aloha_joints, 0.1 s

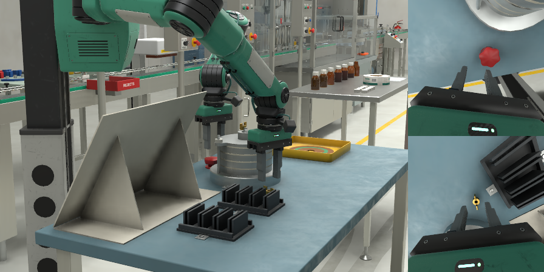R joints 87 53 -124 104 -102 56 -70, 517 -321 54, 0 0 -100, -82 -57 0, 39. L joints 77 17 -114 114 66 -70 51, 382 5 64, 0 0 -100, -80 -60 0, 39. Torso joints 789. Base. Camera 343 -1879 477, 0 98 -20, 100 -1 0
[1.348, 0.289, -1.997, 1.992, 1.154, -1.228, 0.895, 0.36, 1.524, 0.923, -2.159, 1.816, -1.780, 0.973, -1.216, 0.36, 0.789, 0.000, 0.000, 0.000]

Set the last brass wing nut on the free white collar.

[1.349, 0.289, -1.998, 1.993, 1.155, -1.227, 0.892, 0.36, 1.509, 0.920, -2.160, 1.809, -1.797, 0.957, -1.210, 0.27, 0.788, 0.000, 0.000, 0.000]
